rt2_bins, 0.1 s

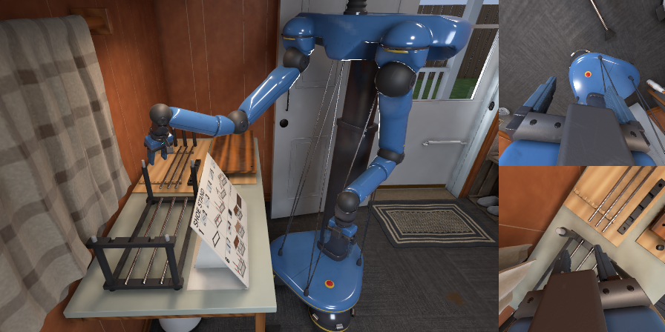R 691 -351 1014, 6 -39 -92, -98 -17 1, 47. L 232 231 713, 0 0 -100, 10 -100 0, 94. Base. Camera 995 657 1549, -52 -69 -50, -79 61 -1

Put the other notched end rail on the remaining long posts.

0 121 123 123 127 129 121 127 128 128 128 128 128 128 0 128 128 128
